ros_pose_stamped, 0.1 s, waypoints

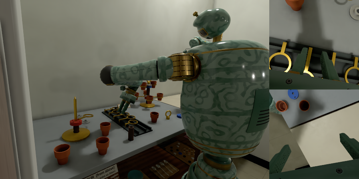R 454 -298 350, 1 0 -100, 100 0 1, 110. L 454 319 84, -3 48 -88, 99 11 2, 30. Base. Camera -361 701 408, 85 -49 -20, -49 -87 4
right_pose: {position: {x: 0.4536, y: -0.2983, z: 0.3499}, orientation: {x: 0.706, y: 0.708, z: 0.003, w: 0.003}}
right_gripper: {position: 0.1100}
left_pose: {position: {x: 0.4542, y: 0.3194, z: 0.0841}, orientation: {x: -0.643, y: -0.725, z: -0.173, w: 0.177}}
left_gripper: {position: 0.0302}
base: {forward: 0.0000, left: 0.0000, turn_left: 0.000}

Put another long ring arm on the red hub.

right_pose: {position: {x: 0.4541, y: -0.2975, z: 0.3496}, orientation: {x: 0.705, y: 0.709, z: 0.001, w: 0.003}}
left_pose: {position: {x: 0.4489, y: 0.3019, z: 0.0656}, orientation: {x: -0.642, y: -0.726, z: -0.170, w: 0.179}}
base: {forward: -0.0002, left: -0.0003, turn_left: 0.001}
